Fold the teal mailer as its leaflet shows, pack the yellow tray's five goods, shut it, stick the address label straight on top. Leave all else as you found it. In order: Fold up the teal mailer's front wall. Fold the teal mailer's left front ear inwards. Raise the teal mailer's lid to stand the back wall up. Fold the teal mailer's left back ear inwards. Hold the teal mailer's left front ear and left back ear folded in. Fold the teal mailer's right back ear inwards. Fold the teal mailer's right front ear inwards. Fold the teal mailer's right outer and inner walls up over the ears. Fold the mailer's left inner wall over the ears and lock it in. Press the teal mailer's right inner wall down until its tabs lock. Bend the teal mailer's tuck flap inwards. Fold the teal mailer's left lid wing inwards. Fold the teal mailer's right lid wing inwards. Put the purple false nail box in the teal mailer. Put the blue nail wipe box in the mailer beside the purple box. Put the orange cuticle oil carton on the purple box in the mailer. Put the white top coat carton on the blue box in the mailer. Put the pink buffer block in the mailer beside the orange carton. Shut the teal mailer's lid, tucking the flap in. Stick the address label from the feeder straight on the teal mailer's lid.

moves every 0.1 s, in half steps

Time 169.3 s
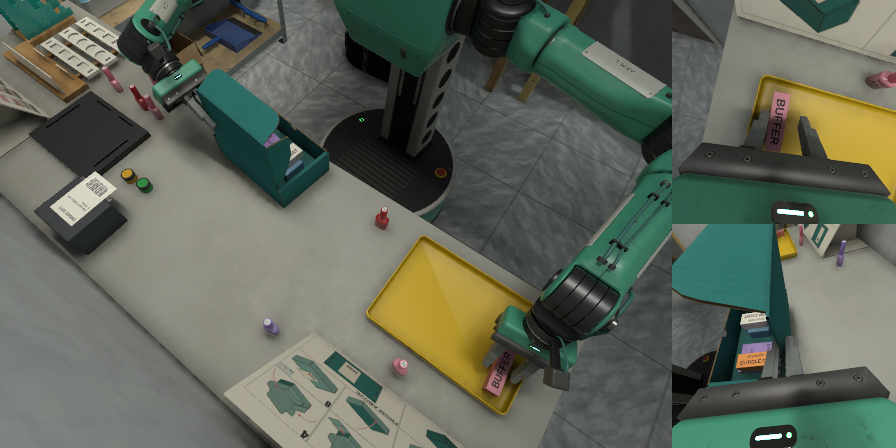C563 R434659389565553446435501424006e395653510 L570679267480593468415500553049e646626351

L508456512
L504474508
L500490504
hold
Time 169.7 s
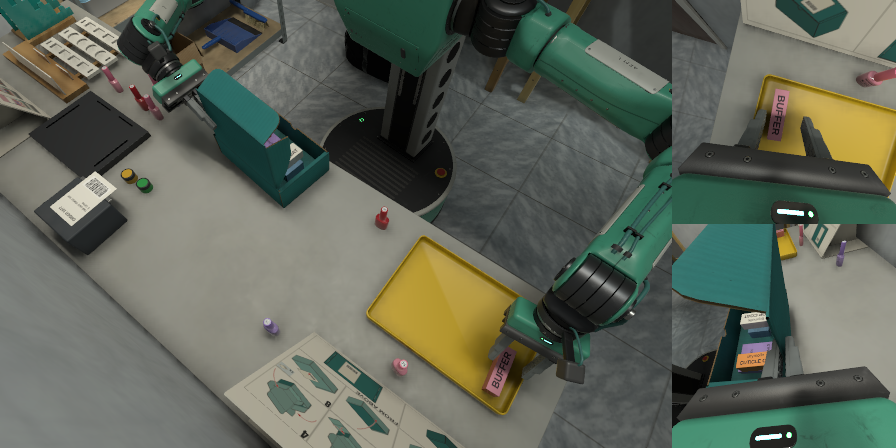C563 R434659389565553446435501424006e395653510 L571673268480593468415500553049e648625352

hold
L506530500500500500486
L510562496
L508568496
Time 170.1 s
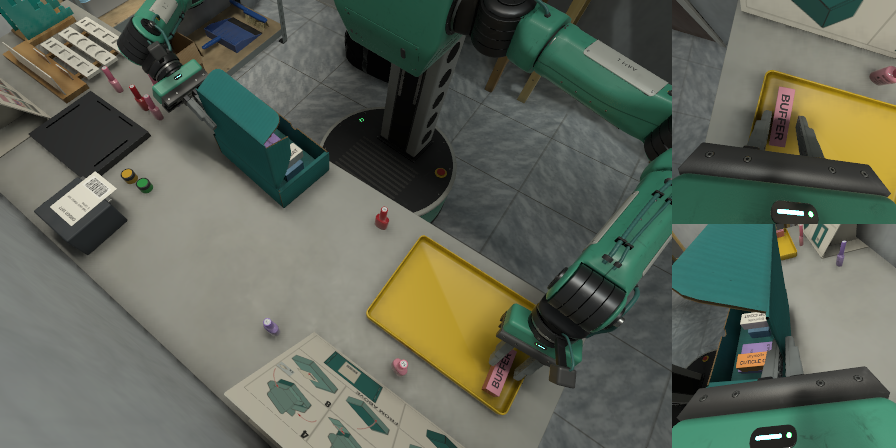C563 R434659389565553446435501424006e395653510 L573683267480593469415500553035e648626352

L502554500500500500484
L500532502
hold
hold
L502512504502500498494
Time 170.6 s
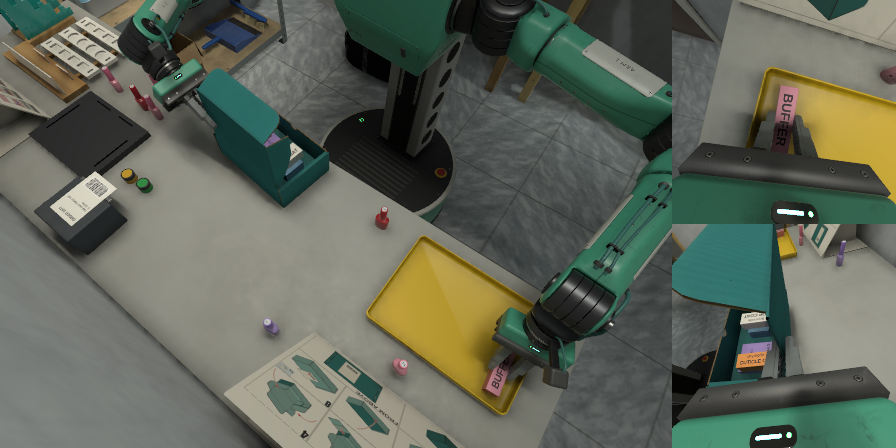C563 R434659389565553445435501424006e395653510 L573686267480592467415500553024e648627352

L502486504
L500452504
L494416510
L488408522
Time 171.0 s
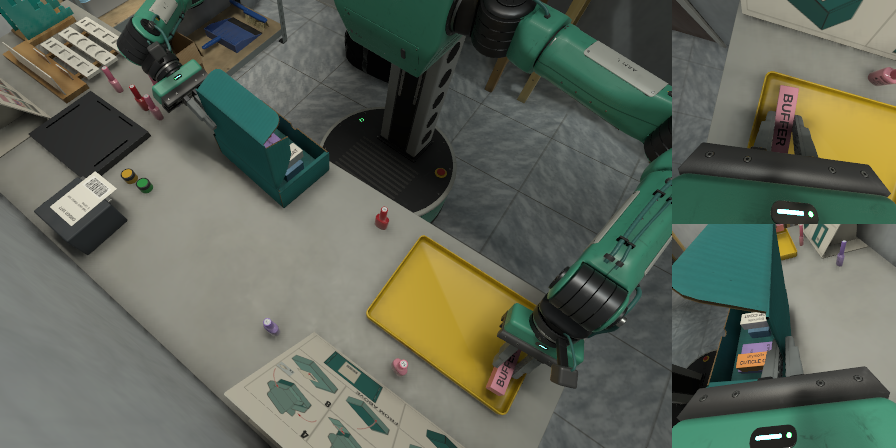C563 R434659389565553446435501424006e395653510 L572677268480593468415500553024e648626353

L469432546500502500500
L449462571500504500500
L431480593500506500500
L422490605500506500500
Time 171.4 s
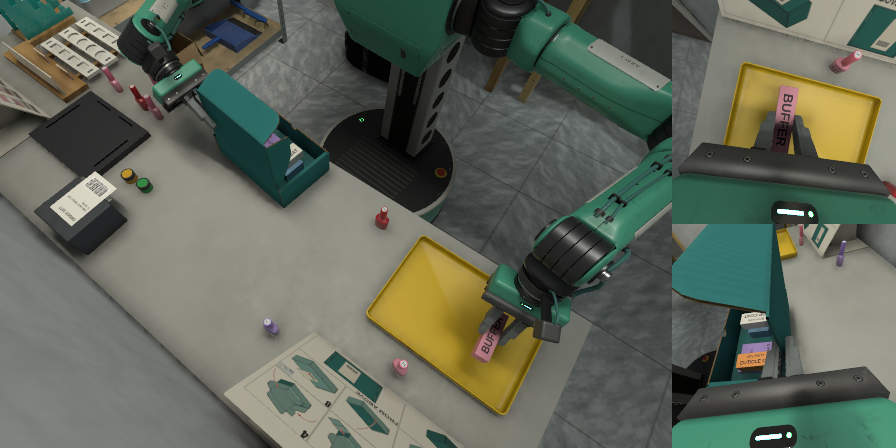C563 R434659389565553446435501424006e395653510 L562667282480593469417500555024e649625353

L418496613500506500500
Re498500498 L418498613502506500500e478496482
L416496613502508502500
L414494615500508500500
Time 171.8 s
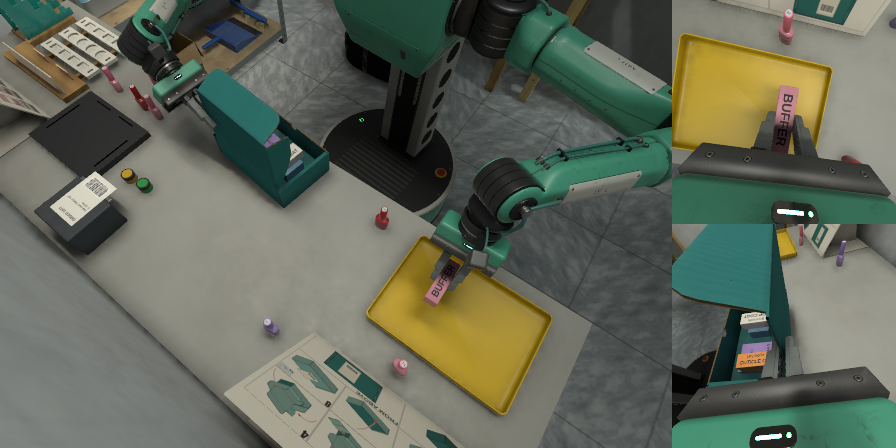C563 R434659389565553446435501424006e394653510 L544666306478593469419500559024e645625350

L416498615500506500500
L418498611502506500500
L418496613502506500500
L416496613502506500500e405496450
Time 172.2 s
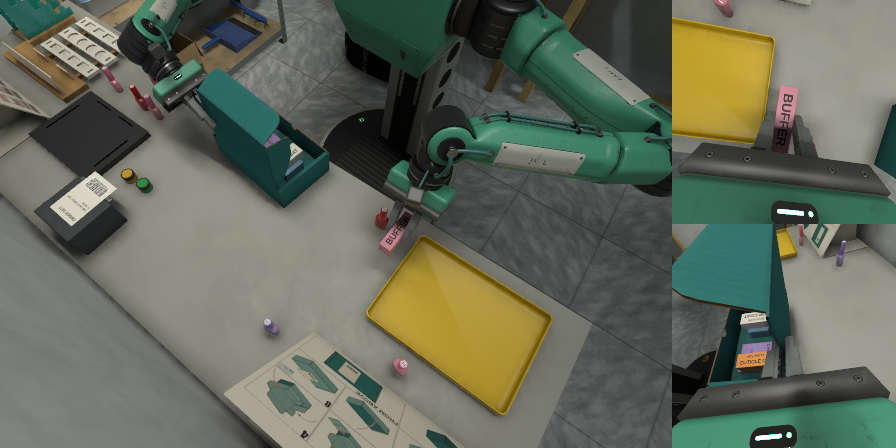C563 R434659389565553446435501424006e394653510 L525666331477593471422500563024e630625340

Re502506496 L418498611500508500500e393492454
L418498613500508500500e381494456
L418496611500506500500e367498462
L416494611502506500500e354496472
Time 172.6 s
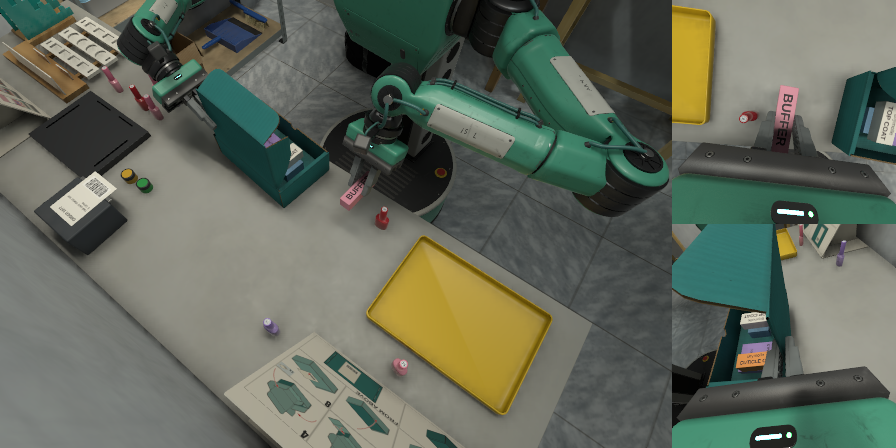C563 R434659389565553446435501424006e395653510 L507665355476593472425501566024e604624331

L416498611502506500500e348490484
L418500601500506502500
L415502585
L411506571
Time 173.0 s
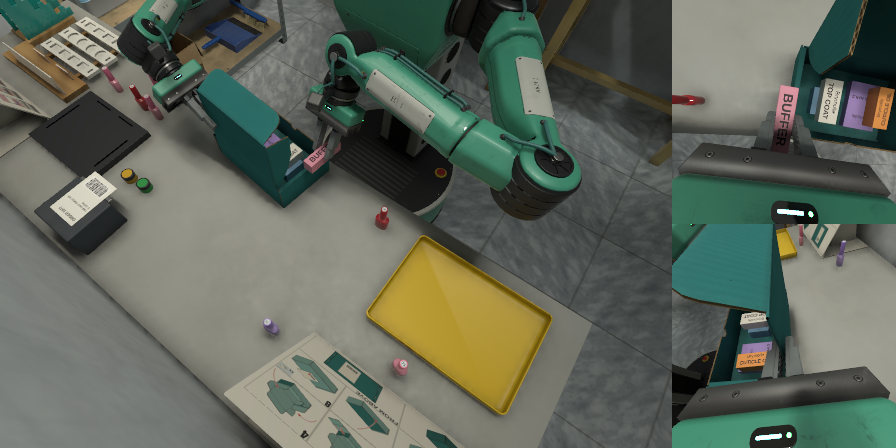C563 R434659389565553446435501424006e395653509 L488665377474593473428500569024e570622330

L409508561
L411508555e387500534
L413506551e401498536
L419506547e413504537
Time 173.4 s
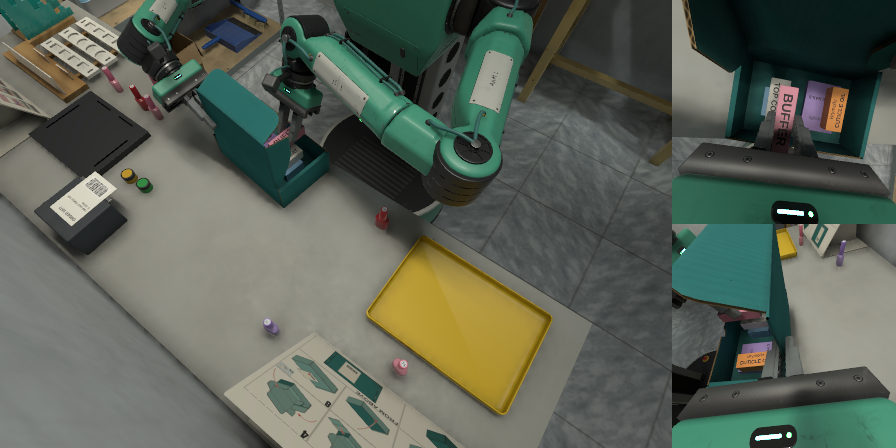C563 R434659389565553446435501424006e395653509 L467667390474593473428500569024e544622337

L439506535e436508531
L462502521e464500519
L486502510
hold
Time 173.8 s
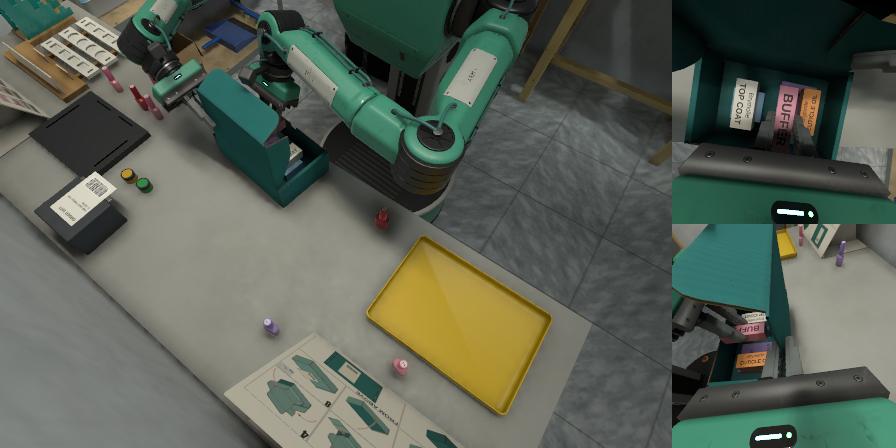C563 R434659389565553445435501424006e394654509 L458669395474593473428500569024e535623342

L500496500
L502500500
hold
hold
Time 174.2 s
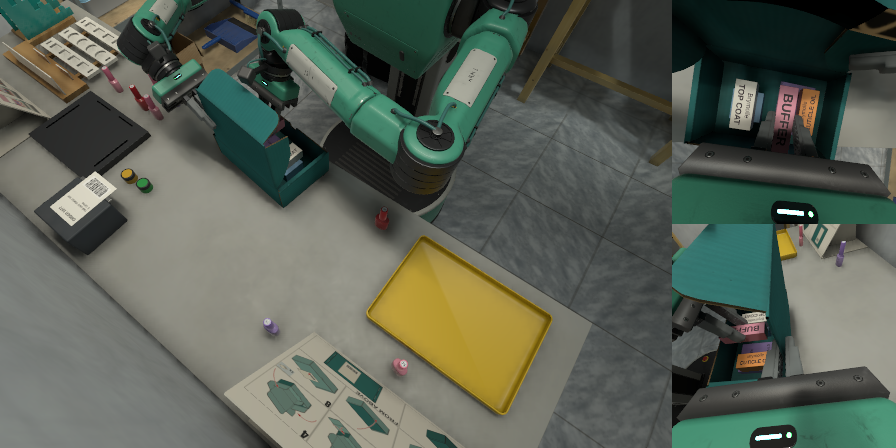C563 R434659389565553445435501424006e394654509 L457669395474593473428500569024e534622342

L504498498
L506500496
hold
hold
hold
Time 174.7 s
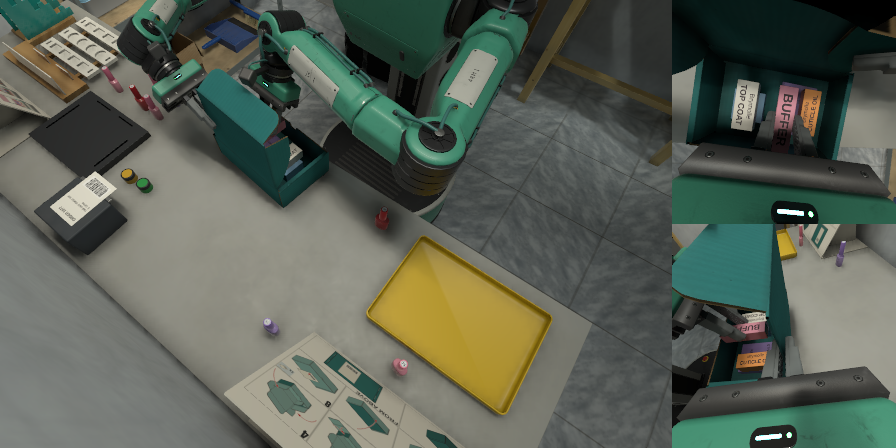C563 R434659389565553445435501424006e394654509 L458669394474593473428500569024e535623341

L492530492
L484560484
L488562488
L498544496500500500515
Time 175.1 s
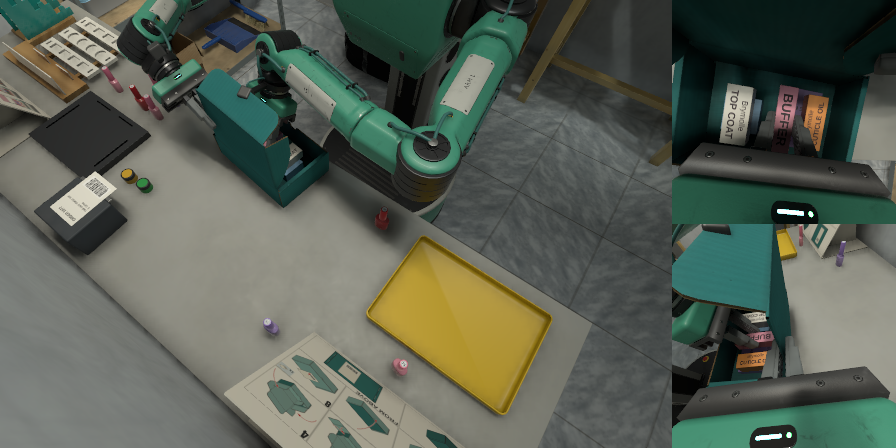C563 R433659389565553445435501424006e394654509 L455679392474593473428500569024e535629341

L502524500500500500509
hold
hold
L502492500
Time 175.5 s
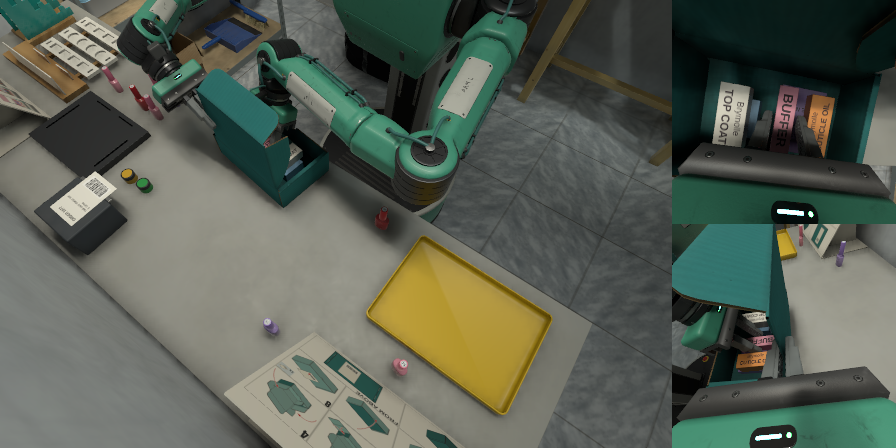C563 R434659389565553445435501424006e394654509 L455682392474593473428500569033e535631341

L502464500
L506434502500502498500e500462498
Re500500496 L518416516500514494500e500446500
R502500500500500500514 L528410530500530488508
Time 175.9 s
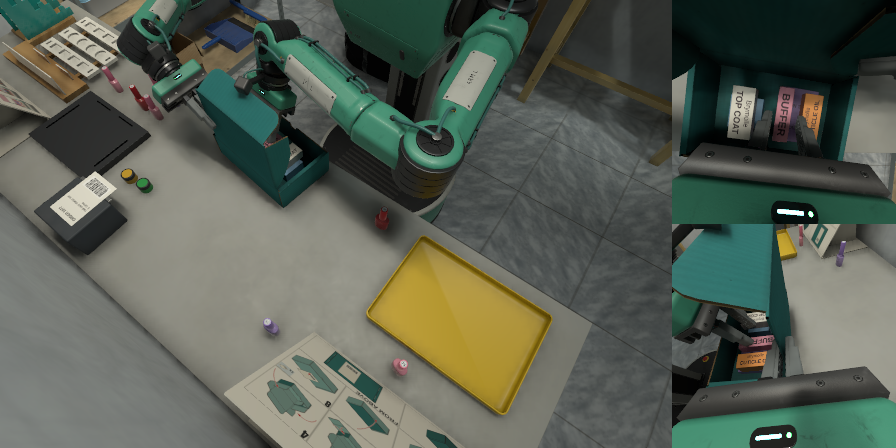C563 R434659389565553445435501424006e395654510 L457670394475593474431501572033e535623341

L533414537500550478500
L531420539502568470520
L523424532502576470500
R502498504500500502540 L514424524502578474512e494452512
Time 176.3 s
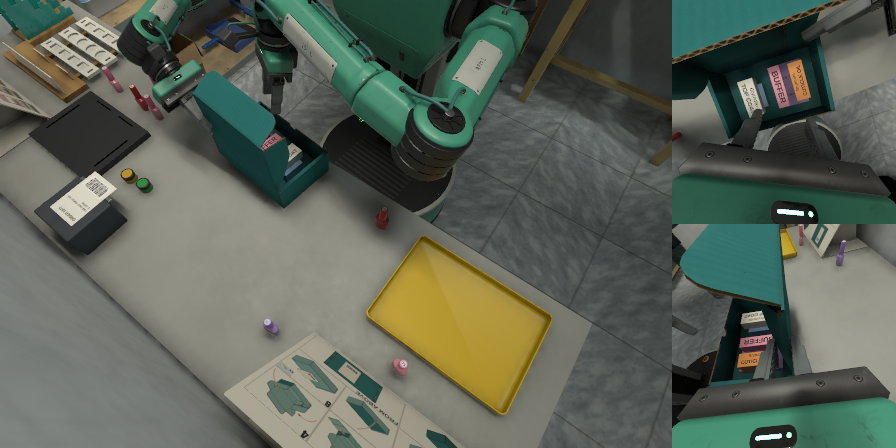C563 R433660389565553446435501424020e395654510 L463652401484598485473510596059e534613343

R494494518498506504540 L504424520502580478500e496442514
R481492534494510506525 L498426516504582482507e498440516
R459490553494504506500 L496426514504582484500e496444518
R445490565496496508500 L496430510504578484512e496442522
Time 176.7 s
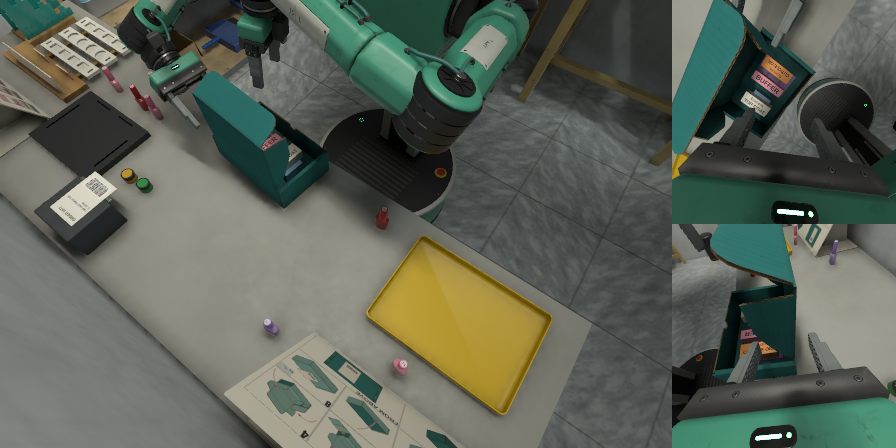C563 R428659397561553441432496426066e394653519 L462635405492600496535507593078e534599346

R461496557494480520500 L490442502504566486500e496444524
R487504544487462534507 L478454486504550488500e490462522
R503510536483448546500 L455474455506528492500e486472522
R507512538479440552509 L433492429506512494500e482486520
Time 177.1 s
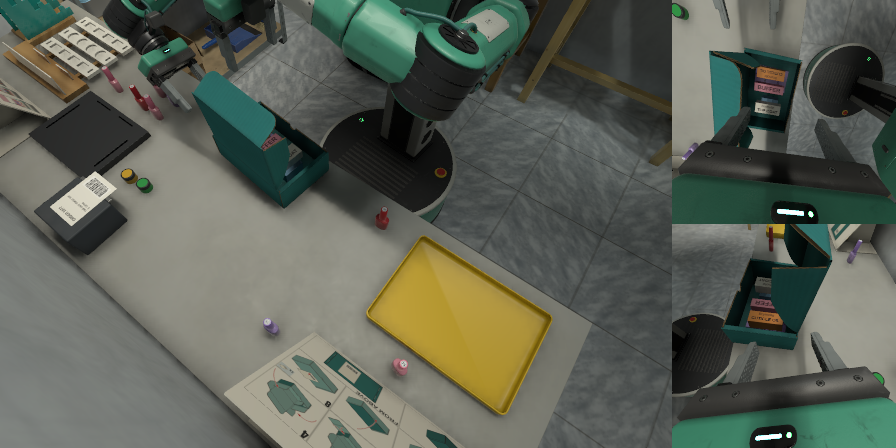C563 R423659407561562452457475413073e394650524 L456626401501600502568498573090e532589351

R507510540479438556500 L435508429504504496500e474506516
R505510542479438556509 L449526445502500498500
R505510542479438556500 L472554470502500498500
R503510538479440556509 L492576488
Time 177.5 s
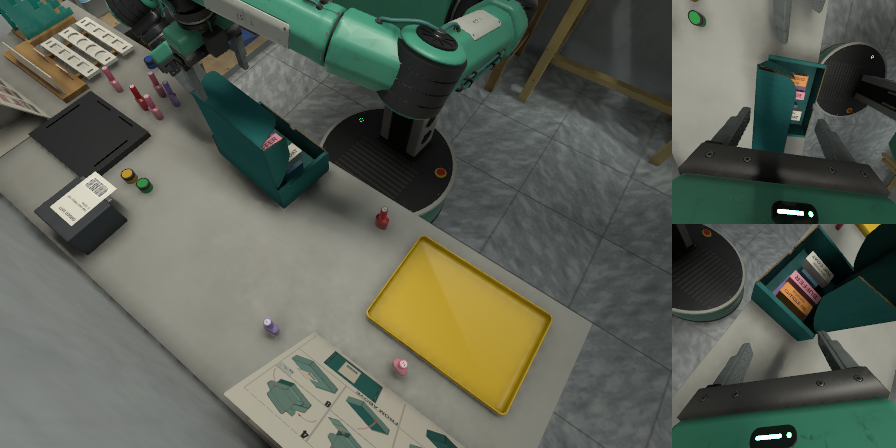C563 R423662417551579466515453413091e393648523 L444632389505600505569493572090e527593353

R503510536479442554500 L500568494
R505512532485448548510 L502544498e500522492
R522522520497460542500 L502522502500498500500e498508498
R538534509509476538500
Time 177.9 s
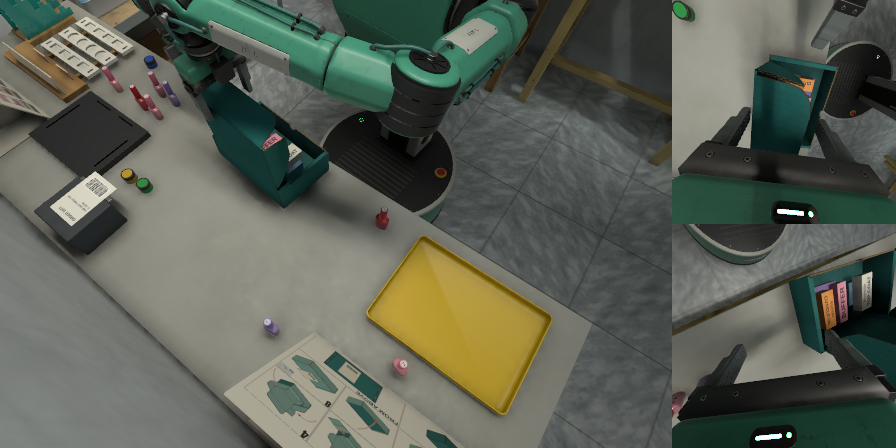C563 R425666423531591474563460433110e393646524 L444643388505600505569493572090e527599351

R540534501514490528500
R532526499514498516500
R518512498508500508500
R508502500
